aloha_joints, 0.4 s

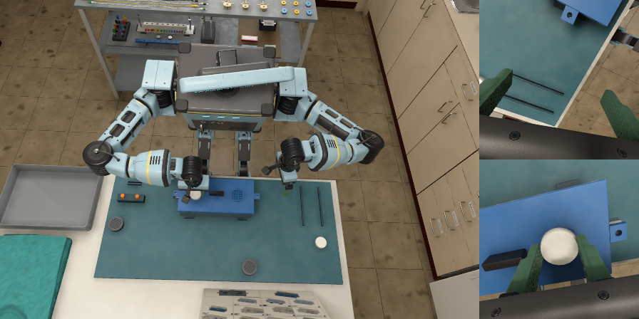R joints 114 33 -91 125 88 -89 91, 378 -102 133, 1 0 -100, 1 -100 0, 43. L joints 113 56 -70 135 103 -104 1, 348 226 228, 0 0 -100, -98 -19 0, 110. Torso joints 420. Base. Camera 892 14 1358, -48 4 -88, -2 100 5
[1.977, 0.983, -1.218, 2.360, 1.790, -1.811, 0.023, 1.00, 1.988, 0.584, -1.587, 2.178, 1.533, -1.559, 1.586, 0.39, 0.420, 0.000, 0.000, 0.000]

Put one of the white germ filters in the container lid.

[1.975, 0.984, -1.218, 2.361, 1.789, -1.810, 0.023, 1.00, 1.986, 0.594, -1.596, 2.207, 1.501, -1.546, 1.607, 0.36, 0.421, 0.000, 0.000, 0.000]
